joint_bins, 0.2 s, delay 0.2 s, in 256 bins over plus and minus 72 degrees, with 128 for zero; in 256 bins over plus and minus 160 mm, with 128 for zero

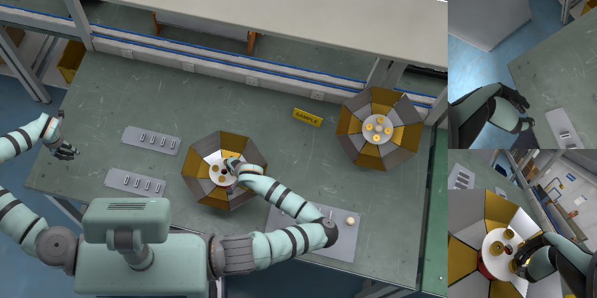R joints 20 65 -40 123 56 -61 49, 397 -232 118, 2 1 -100, 89 45 2, 6, tips 5 31 103, 20 49 105, 5 49 103. L joints 96 79 -111 104 -97 78 -70, 427 322 217, -1 -60 -80, 15 -79 59, 16, tips 13 -25 105, 20 -54 105, 6 -54 106. Torso joints 335. Base. Camera -234 -222 1718, 41 1 -91, 0 -100 -1

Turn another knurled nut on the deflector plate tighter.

126 121 130 130 123 111 148 12 128 126 128 128 129 128 128 128 128 128 128 128 128 128 128 128 53 128 128 128 128 128 128 128 128 128 128 128 128 128
